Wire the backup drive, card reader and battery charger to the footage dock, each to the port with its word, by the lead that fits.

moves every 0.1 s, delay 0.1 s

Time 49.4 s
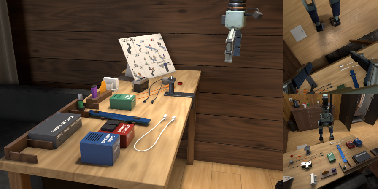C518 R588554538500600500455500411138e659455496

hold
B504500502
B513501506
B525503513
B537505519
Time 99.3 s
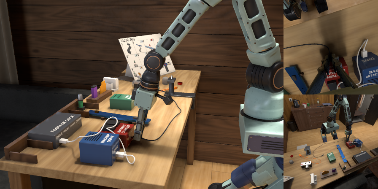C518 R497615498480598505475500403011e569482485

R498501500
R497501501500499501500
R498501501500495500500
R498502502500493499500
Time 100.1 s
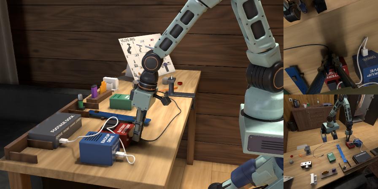C518 R496616498481598506471501404011e568483484

R497502502499498500500
R496502499500511500500
R496502500501502500500
R497503503500489500500
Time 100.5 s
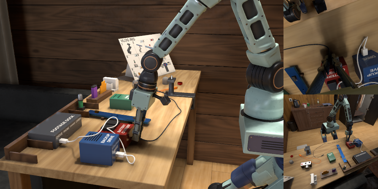C518 R496616498482598506471501404011e568483484

R496502502499498500500
R495502499500511500500
R495503501501502500500
R495503503500489500500
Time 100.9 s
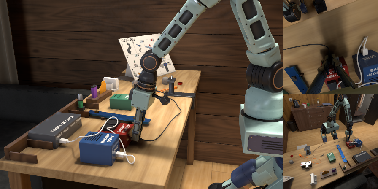C518 R496616498482598506471501404011e567483485

R494503502499498500500
R494503500500511500500
R495503501501502500500
R496503503500489500500
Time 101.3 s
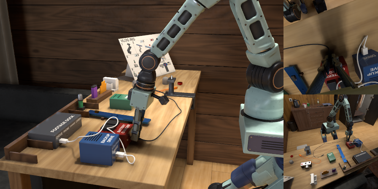C518 R495616498483598506471501404011e567484485

R495503502499498500500
R495503500500511500500
R495503501501502500500
R496504502500489500500
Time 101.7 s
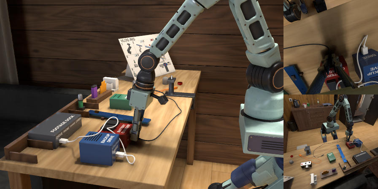C518 R495616498483598506471501404011e566484485

R495504502499498500500
R494504500500511500500
R494504501501507500500
R495504502500497501500
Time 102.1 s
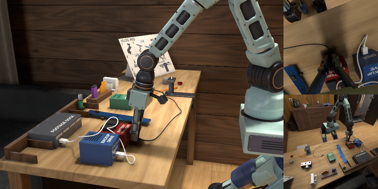C518 R494616498484599506470501405011e566484485

R495504502500495501500
hold
hold
R496502501500500502500
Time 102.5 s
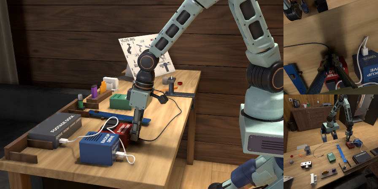C518 R494616498483598505475500403011e566484486

R498501500
R500500500500500502500
R501499499501500502500
R501499500
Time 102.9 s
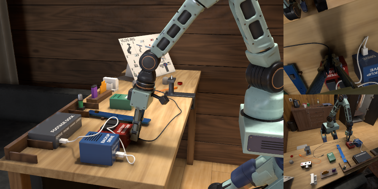C518 R495616498481598505475500403011e567483486

hold
R500499500
hold
hold
R500499500
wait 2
R500499500500500500529
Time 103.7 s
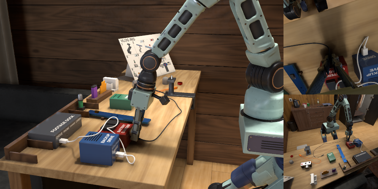C518 R495616498481598505475500403011e567483486

hold
hold
hold
hold
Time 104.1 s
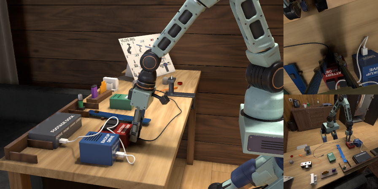C518 R495616498481598505475500403036e567483486

hold
R501497500
R502492500
R503485499
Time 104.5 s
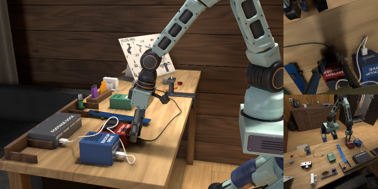C518 R495615498481598505475500403040e568483486

R505479498
R505480498
R504488499
R501495500
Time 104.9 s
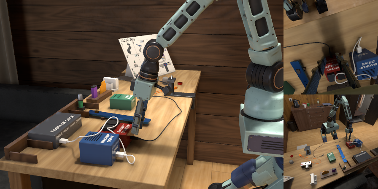C518 R497607498480598505475500403040e574479487

hold
hold
hold
R502487526500488500500
R504475553500476500500
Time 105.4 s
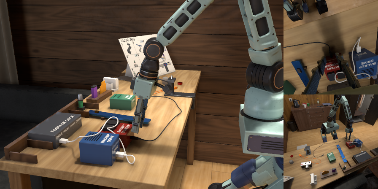C518 R497606498481598505475500403040e575479488

R506477568499472500500e509494533
R505489567500472500500e497500526
R505496568501471500500e487505526
R506499570501471499500
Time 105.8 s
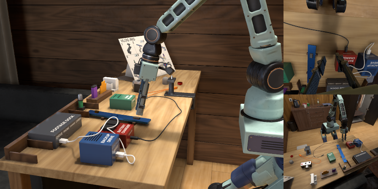C518 R498598523480598497513500401040e578477501

R506501570500471499500
R505501570500472500500
R505501570501472500500
R505501569501472500500
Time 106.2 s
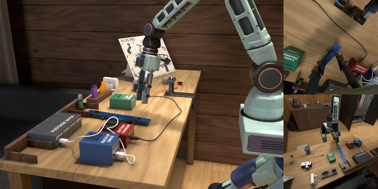C518 R500597554483598488554499416040e569482516

R504501569501472500500
R504501570501472501500e481531546
R504502568500472501500e483536547
R504505567500472500500
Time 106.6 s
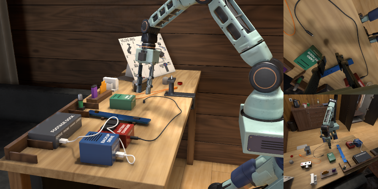C518 R501597585489598482584499446040e559494535

R504515565501472500500
R502525557501474501500
R501528538501481501500
R500526519501489501500
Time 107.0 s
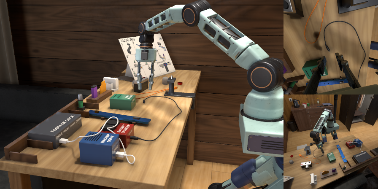C518 R503603613498598479599499485040e554516558

R499517507501495501500
R499511504501498500500
R499505502501499500500
hold
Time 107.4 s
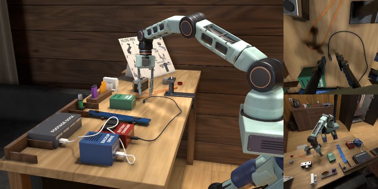C518 R503611619499598478600500496040e553526564

hold
hold
hold
R497506495500499500485
